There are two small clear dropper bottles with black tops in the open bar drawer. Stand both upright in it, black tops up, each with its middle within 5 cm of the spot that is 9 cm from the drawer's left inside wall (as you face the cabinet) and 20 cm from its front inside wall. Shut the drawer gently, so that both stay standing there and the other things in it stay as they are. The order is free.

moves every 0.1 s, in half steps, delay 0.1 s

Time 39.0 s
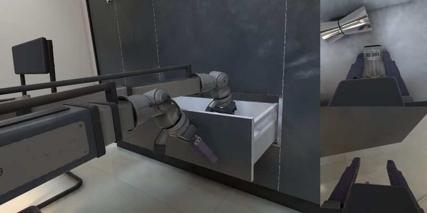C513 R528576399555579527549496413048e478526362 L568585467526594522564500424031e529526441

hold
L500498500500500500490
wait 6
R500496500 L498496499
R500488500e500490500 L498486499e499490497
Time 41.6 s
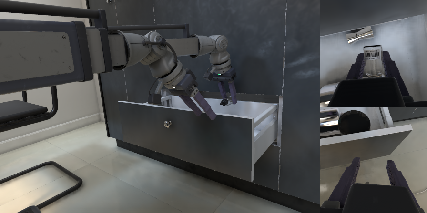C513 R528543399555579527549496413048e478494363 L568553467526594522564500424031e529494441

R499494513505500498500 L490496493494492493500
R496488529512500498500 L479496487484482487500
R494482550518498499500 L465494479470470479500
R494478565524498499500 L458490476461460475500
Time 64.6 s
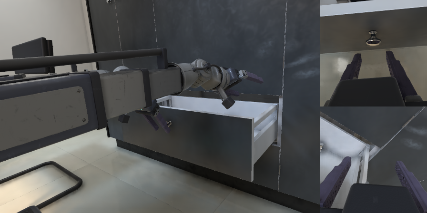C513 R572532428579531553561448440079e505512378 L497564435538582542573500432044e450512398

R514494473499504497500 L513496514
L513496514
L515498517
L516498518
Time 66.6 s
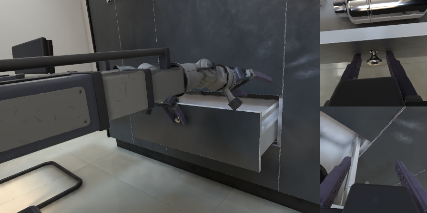C513 R575531423581530551558446439079e506512374 L513564453539582542573500432044e467512414

L526496531
L527496533
L529496534
L529496534
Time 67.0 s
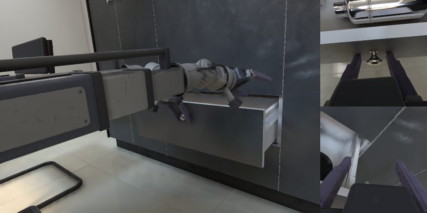C513 R575531423581530551558446439079e506512374 L519564459539582542573500432044e473512419

L530496537
L532496537500500500476
L534496538
L533496540
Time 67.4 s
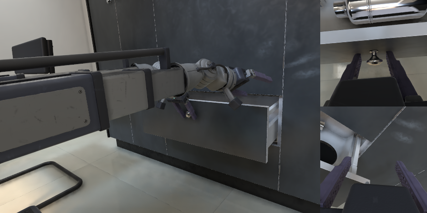C513 R575531423581530551558446439079e506512374 L525564466539582541573500431044e479512426

L533496540
L532496537
L530496537
L528498536
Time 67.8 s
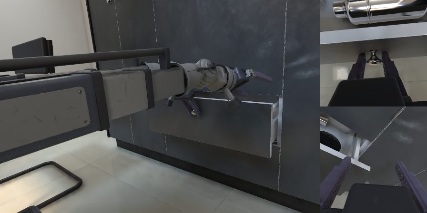C513 R575531423581530551558446439079e506512374 L533564473539582541573500431026e486512433

L526498537
L525498534
L523498534
L521498533500498500490
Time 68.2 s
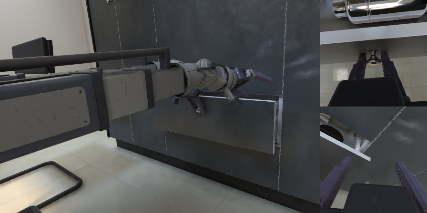C513 R575531423581530551558446439079e506512374 L539564479539582541573500431026e493512439

L520498530
L518498529
L518498529
L516498529
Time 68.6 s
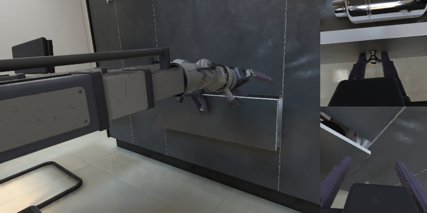C513 R575531423581530551558446439079e506512374 L544564484539582541573500431026e498512444

L515498526
L513498525
L512498523
L509498521
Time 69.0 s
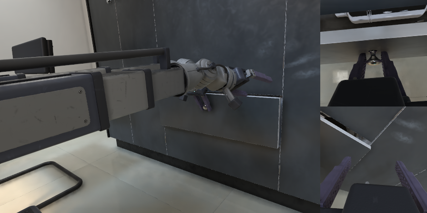C513 R575531423581530551558446439079e506512374 L548564489539582541573500431026e502512449

L509498519
L507498518
L506498518
L503498514
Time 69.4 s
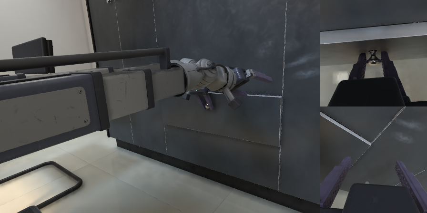C513 R575531423581530551558446439079e506512374 L551564492539582541573500432026e506512452

L501498513
L500498511
L500498511
L498498510
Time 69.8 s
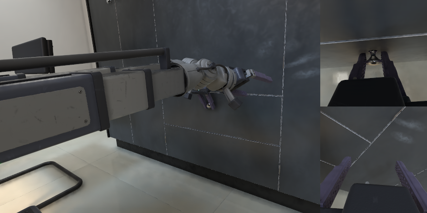C513 R575531423581530551558446439079e506512374 L553564494539582541573500432026e508512454

hold
hold
hold
hold
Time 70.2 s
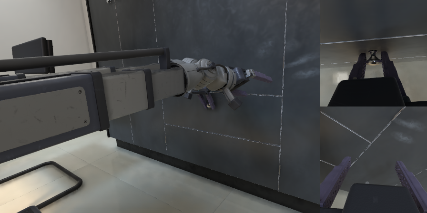C513 R575531423581530551558446439079e506512374 L553564494539582541573500432026e508512455

L500498500500500500500
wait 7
L500498500500500500518
hold
hold
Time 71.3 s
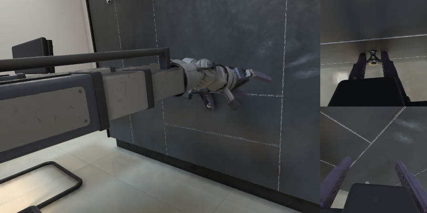C513 R575531423581530551558446439079e506512374 L553564494539582541573500432026e508512455

hold
hold
hold
L501498498500500500536
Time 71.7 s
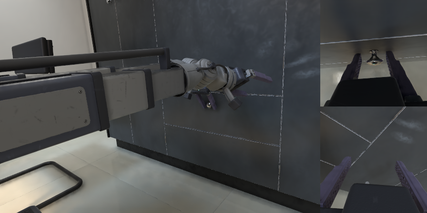C513 R575531423581530551558446439079e506512374 L553564495539582541573500432044e508512455

L489496489
L470496472500498500500
L442496447
L423496420
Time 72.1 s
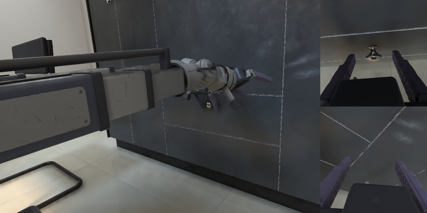C513 R575531423581530551558446439079e506512374 L550564492539582542573500432071e505512452

L424496418
L439496433
L464498463
L487498484
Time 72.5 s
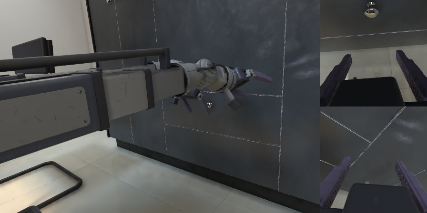C513 R575531423581530551558446439079e506512374 L536564477539582542574500432080e491512438

hold
L500498500
hold
hold
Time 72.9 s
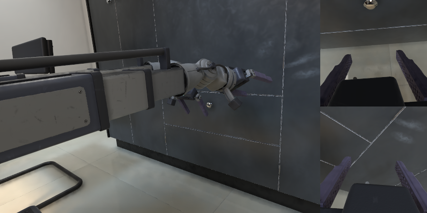C513 R575531423581530551558446439079e506512374 L534564475539582542574500432080e489512436

hold
hold
hold
hold
